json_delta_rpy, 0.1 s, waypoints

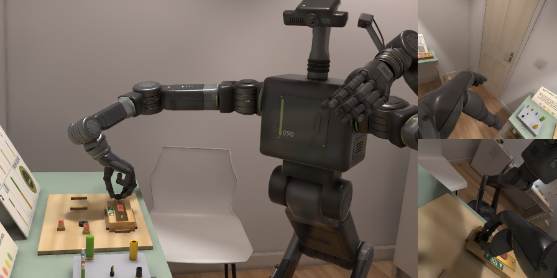R 389 -426 851, 0 0 -100, -84 55 0, 17, tips 15 28 125, 24 60 126, 6 61 125, -10 43 55, -22 42 51. L 469 225 1211, 43 -60 -68, -86 -50 -10, 96, tips 15 12 123, 21 -106 124, 4 -106 125, -13 -107 122, -28 -104 102. Camera 1345 562 1320, -80 -56 -21, -59 81 7

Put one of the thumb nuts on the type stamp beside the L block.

{"right": {"position": {"x": -1.0, "y": 0.4, "z": -1.8}, "rotation": {"roll": -0.4, "pitch": -3.4, "yaw": 0.5}, "grip": 0.03, "thumb": {"thumb_x": 1.0, "thumb_y": 9.5, "thumb_z": -2.3}, "index": {"index_x": -0.8, "index_y": -4.4, "index_z": -1.0}, "middle": {"middle_x": 0.5, "middle_y": -3.5, "middle_z": -1.3}, "ring": {"ring_x": -0.3, "ring_y": -0.6, "ring_z": 0.2}, "little": {"little_x": 0.5, "little_y": -0.4, "little_z": 0.3}}, "left": {"position": {"x": -0.5, "y": 0.1, "z": 0.2}, "rotation": {"roll": 0.0, "pitch": -0.1, "yaw": 0.5}}}
